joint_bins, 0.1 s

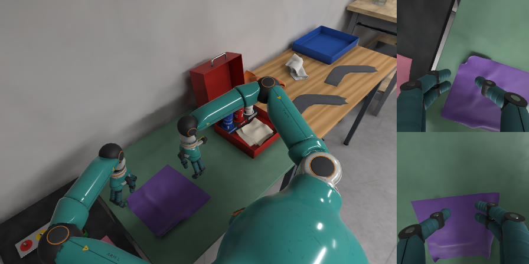R joints 117 56 -90 107 -78 77 73, 463 -93 95, -1 1 -100, -100 -2 1, 40, tips 0 -29 145, 12 28 147, -12 28 147. L joints 109 56 -83 89 -82 83 -13, 549 150 79, 0 0 -100, 36 -93 0, 40, tips 0 29 145, 12 -28 146, -12 -28 146. Torso joints 424. Base. Camera -43 319 948, 53 -48 -70, -69 -73 -2

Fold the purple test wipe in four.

128 126 128 126 128 128 127 81 128 128 128 128 128 128 128 128 128 129 131 128 136 128 128 158 82 128 128 128 128 128 128 128 128 128 128 128 128 128
